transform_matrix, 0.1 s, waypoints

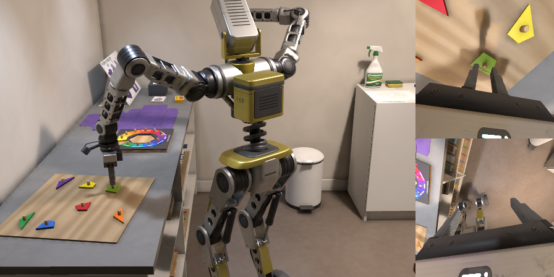R 394 -249 355, 0 0 -100, 0 -100 0, 110. L 125 539 49, 0 0 -100, 93 -38 0, 28. Base. Camera -1405 1116 794, 78 -51 -35, -56 -83 -3
right matrix: 1.000 0.000 0.000 0.394 0.000 -1.000 0.000 -0.249 0.000 0.000 -1.000 0.355; gripper: 0.110
left matrix: 0.379 0.926 -0.001 0.125 0.926 -0.379 0.001 0.539 0.000 -0.001 -1.000 0.049; gripper: 0.028
base: 0.000 0.000 0.000

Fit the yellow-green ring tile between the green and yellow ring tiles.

left matrix: 0.380 0.925 -0.002 0.125 0.925 -0.380 -0.010 0.540 -0.010 0.002 -1.000 0.037
base: 0.000 0.000 -0.001
